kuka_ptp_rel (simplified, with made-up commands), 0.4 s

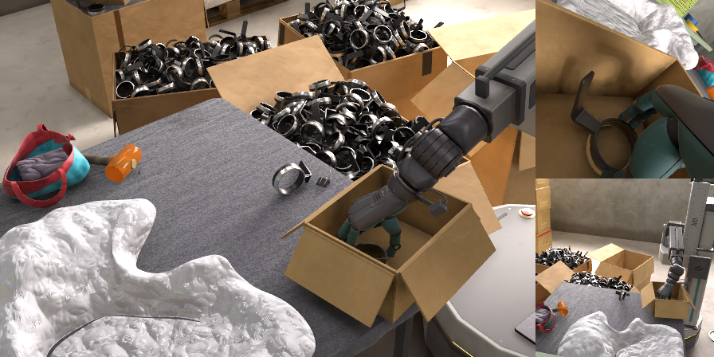R joints -93 76 54 -28 -48 51, 67 623 654, -2 1 -100, 55 83 0, 63, tips 14 7 123, 25 85 123, 6 85 123, -7 28 65, -17 31 56. Torso joints 483. Camera -581 1331 1521, 65 -48 -59, -62 -78 -4

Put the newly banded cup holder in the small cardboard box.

GRIP(80.2)
SET_thumb({thumb_x 0.8, thumb_y -9.3, thumb_z -1.0})
SET_index({index_x -0.9, index_y 12.2, index_z -1.1})
SET_middle({middle_x -0.1, middle_y 10.9, middle_z 0.0})
SET_ring({ring_x -0.8, ring_y -1.6, ring_z 5.6})
SET_little({little_x -1.1, little_y -0.1, little_z 6.9})
